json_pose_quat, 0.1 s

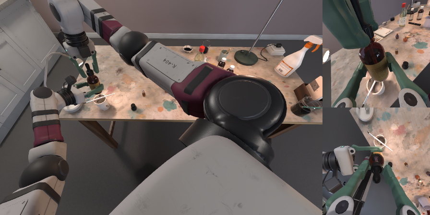R 605 -120 298, 0 15 -99, -1 -99 -15, 37. L 606 -112 219, 25 -90 -37, -97 -25 -3, 43. Camera 100 -48 674, 38 -37 -85, -69 -72 0
{"right": {"position": [0.605, -0.120, 0.298], "rotation": [0.077, -0.997, 0.007, -0.002], "gripper": 0.037}, "left": {"position": [0.606, -0.112, 0.219], "rotation": [0.333, 0.648, -0.512, 0.454], "gripper": 0.043}}

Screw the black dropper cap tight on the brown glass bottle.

{"right": {"rotation": [0.073, -0.973, -0.216, -0.018]}, "left": {"gripper": 0.033}}
